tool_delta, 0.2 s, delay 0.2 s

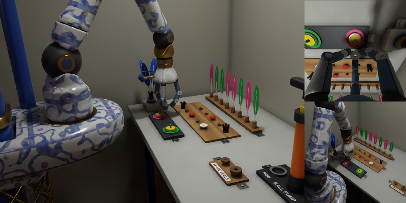R 31 416 1087, 1 100 0, 26 0 97, 24, tips 0 -20 147, 17 10 146, -17 10 146. Base. Camera 475, -2 35 94, 100 6 0

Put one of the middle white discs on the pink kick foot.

R511492500501501500485t500503499i497497499m504499499 B500500500
